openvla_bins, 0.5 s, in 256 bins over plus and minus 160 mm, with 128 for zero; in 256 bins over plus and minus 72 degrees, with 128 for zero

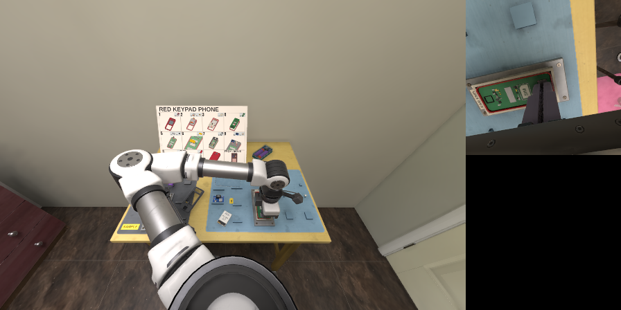R 118 217 580, 0 73 68, 0 68 -73, 3. Base. Head 0 43. Camera 585, 0 -73 -68

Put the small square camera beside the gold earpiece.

135 113 119 128 128 128 43 128 128 128 128 128
